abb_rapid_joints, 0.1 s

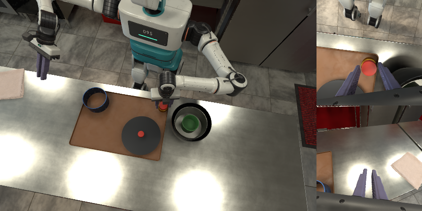R joints 138 73 -115 118 -104 80 59, 514 -387 1148, 64 -18 -75, -26 -96 0, 14. L joints 93 46 -79 114 -82 101 -85, 401 181 1016, -1 0 -100, -43 90 0, 55. Torso joints 373. Camera 744 246 1883, -36 -10 -93, -34 94 3
T_ROB_R: MoveAbsJ [137.8,73.2,-115.2,118.5,-104.4,80.4,58.8], vmax, fine, tool0;
T_ROB_R: g_MoveTo 14.5;
T_ROB_L: MoveAbsJ [93.1,45.7,-78.9,114.0,-82.2,101.3,-84.9], vmax, fine, tool0;
T_ROB_L: g_MoveTo 55.4;
Set_torso [373.1];

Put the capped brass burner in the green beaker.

T_ROB_R: MoveAbsJ [137.8,73.3,-115.2,118.5,-104.4,80.3,58.9], vmax, fine, tool0;
T_ROB_L: MoveAbsJ [93.0,45.7,-79.0,114.1,-82.3,101.2,-85.0], vmax, fine, tool0;
T_ROB_L: g_MoveTo 33.4;
